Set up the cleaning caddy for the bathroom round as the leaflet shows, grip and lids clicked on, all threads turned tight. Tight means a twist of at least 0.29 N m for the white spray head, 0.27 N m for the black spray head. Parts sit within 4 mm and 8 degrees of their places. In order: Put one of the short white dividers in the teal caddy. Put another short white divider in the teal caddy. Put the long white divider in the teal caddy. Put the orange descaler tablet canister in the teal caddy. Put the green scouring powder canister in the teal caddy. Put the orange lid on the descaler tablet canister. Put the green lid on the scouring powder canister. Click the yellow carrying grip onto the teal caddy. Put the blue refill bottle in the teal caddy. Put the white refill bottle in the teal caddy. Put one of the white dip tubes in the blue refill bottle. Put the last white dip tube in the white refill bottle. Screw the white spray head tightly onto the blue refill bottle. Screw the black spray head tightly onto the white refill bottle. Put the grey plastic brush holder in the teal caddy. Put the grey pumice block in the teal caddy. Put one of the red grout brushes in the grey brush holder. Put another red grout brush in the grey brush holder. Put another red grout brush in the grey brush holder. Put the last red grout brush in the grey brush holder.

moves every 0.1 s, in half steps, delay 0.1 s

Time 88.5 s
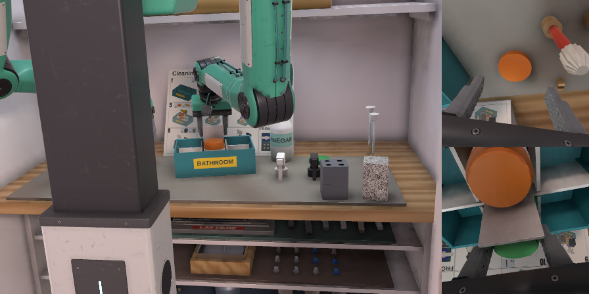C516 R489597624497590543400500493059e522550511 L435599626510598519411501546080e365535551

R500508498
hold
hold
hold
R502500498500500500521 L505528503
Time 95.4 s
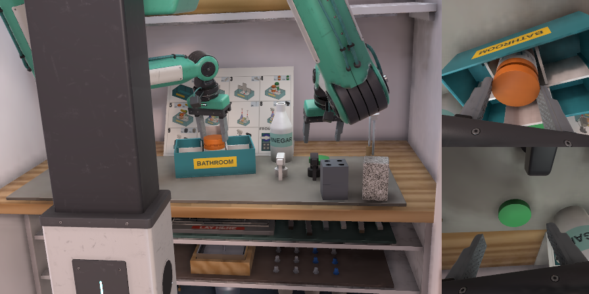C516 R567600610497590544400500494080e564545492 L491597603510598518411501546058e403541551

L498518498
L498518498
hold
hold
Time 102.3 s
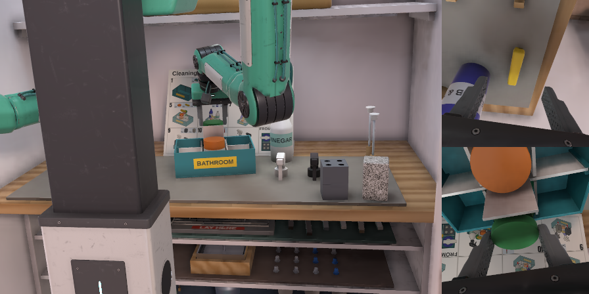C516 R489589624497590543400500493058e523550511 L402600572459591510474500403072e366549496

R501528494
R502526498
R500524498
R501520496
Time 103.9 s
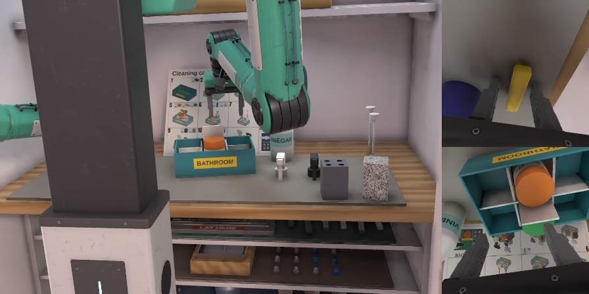C516 R506578604497594535400500494072e532552499 L395617575459591510475500403040e364548496

R586500414490502500500
R582500417492502499500
R574502426492500499500
R565500435492500499500
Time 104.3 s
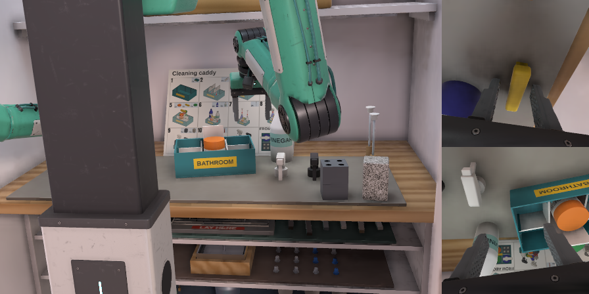C516 R520578590498595530400499495072e543552485 L395617575459591511475500403040e364548496

R551500448494502499500
R536500460496502499500
R521500479
R507498491
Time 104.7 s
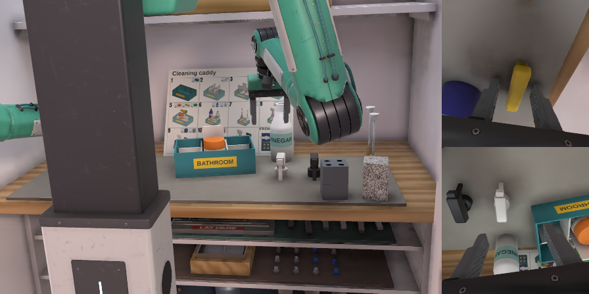C516 R529578581498596527400500496072e549550477 L395617575459591511475500403040e364548496

hold
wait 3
L500498498500500500460
hold
hold
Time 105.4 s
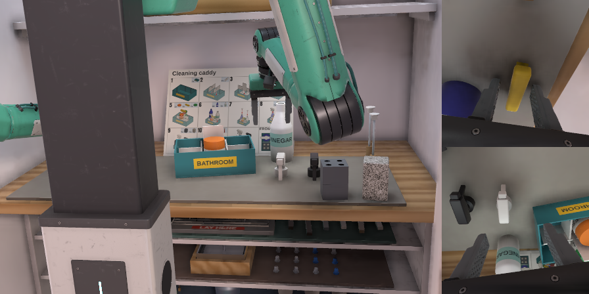C516 R529578581499596527400500496072e549550477 L395617575459591510475500403030e364548496

hold
hold
hold
L504486497500504500500
L512460496500510500500
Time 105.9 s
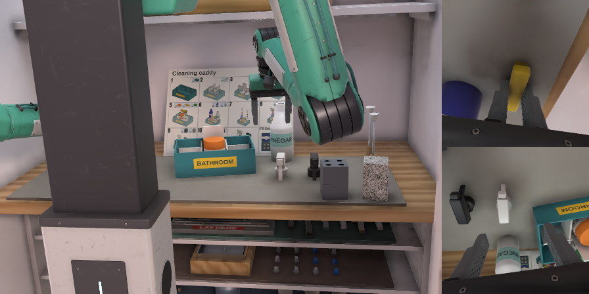C516 R529578581499596527400500496072e549550477 L395616575459591511474500404017e364548496

L532440495500526500500
L559434491500550500500
L581436490500566500500e471490521
L590438490500572500500e473490533
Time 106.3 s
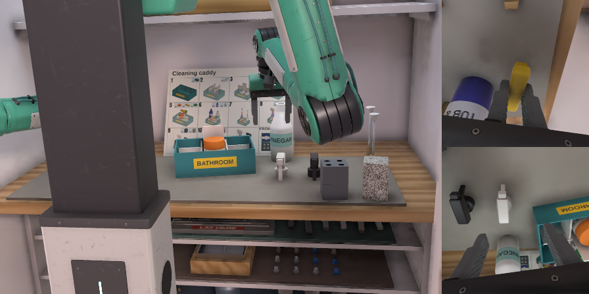C516 R529578581499596527400500496072e549550477 L404605574464591521450500413017e359547498

L590438496500574500500e480492541
L591438502500576500500e487494548
L594438506500576500500e493494558
L595438510500574500500e500494565
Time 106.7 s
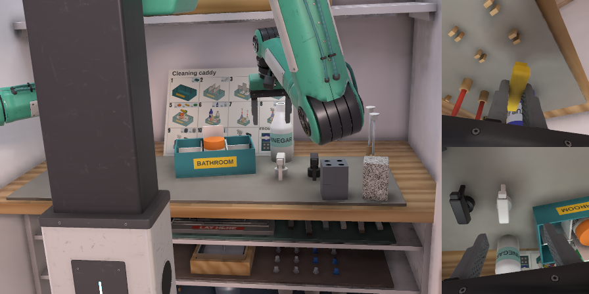C516 R529578581499596527400500496072e549550477 L423592573479591536413500451017e356545507

L597442515500574498500e507494572
L598452519500574498500e514494577
L603462525500576500500e521492582
L604474529500574500500e527490585
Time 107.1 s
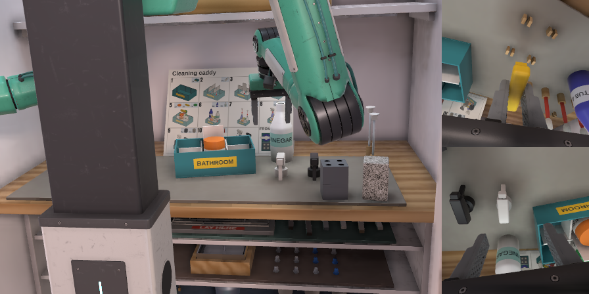C516 R529578581499596527400500496072e549550477 L446581578504591542400499509017e359544523

L604484535500574498500
L602490543500576498500
L595494552500576498500
L586494562498576498500
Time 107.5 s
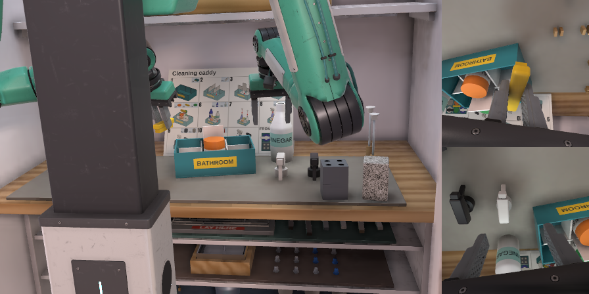C516 R529578581499596527400500496072e549550477 L464579585522591536415500553017e366540541

L580494571498576498500
L574494576500574498500
L568494575500572498500
L561496572500568498500
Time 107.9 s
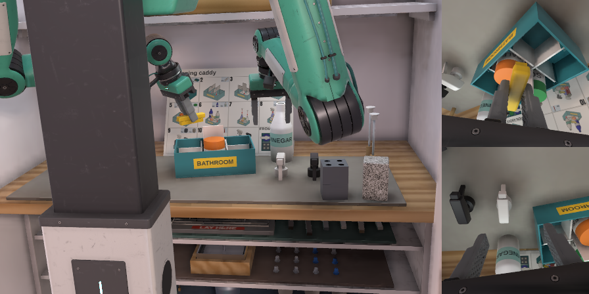C516 R529578582499596527400500496072e549550477 L480578600538591519455500589017e374531561

L554496561500558498500
L539502547500544500500
L525504529500528500500
L510502513
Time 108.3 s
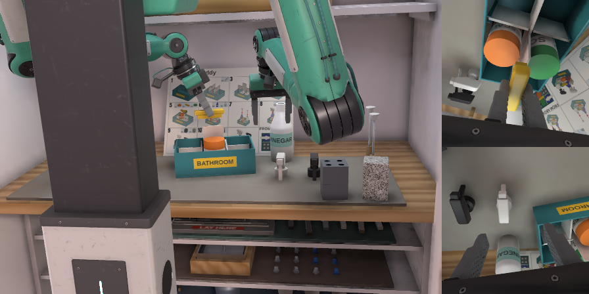C516 R529578582499596527400500496072e549550477 L491579612543590503492501600017e384524572

hold
hold
hold
hold
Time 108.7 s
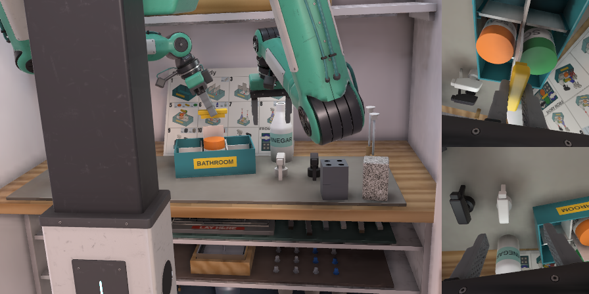C516 R529578581499596527400500496072e549550477 L491579612543590502494501600017e385524572

hold
L498500498
hold
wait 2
L501506496501502508500
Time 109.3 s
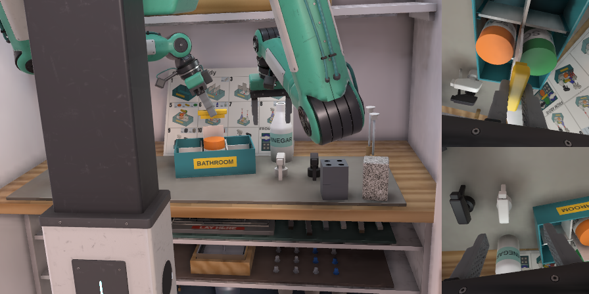C516 R529578581499596527400500496072e549550477 L491580612543590502494501600017e384524572

L504512497500502514500
L506514497498502516500
L504514499500500516500
L502514498502500510500
